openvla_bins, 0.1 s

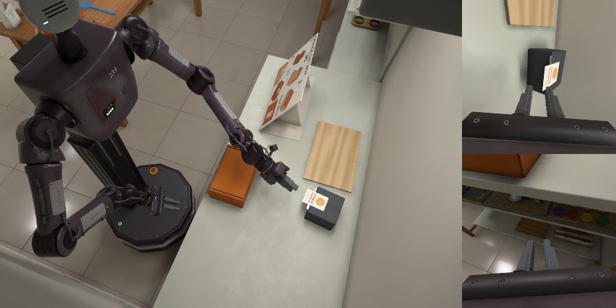R -229 217 1313, 77 31 56, 3 86 -52, 16. L 235 128 1205, 75 62 23, 46 -22 -86, 22. Base. Camera 1996, -1 -52 -86

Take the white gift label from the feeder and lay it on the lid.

128 128 128 128 128 128 38 133 131 129 128 128 128 51 128 128 128
